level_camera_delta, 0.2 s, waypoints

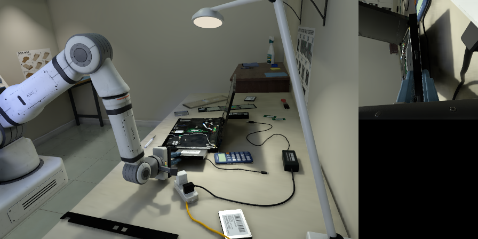R -48 460 815, 54 27 80, -5 96 -29, 12. Base. Camera 505, -3 35 94, 100 9 0

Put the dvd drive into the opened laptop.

R500500500500499500495
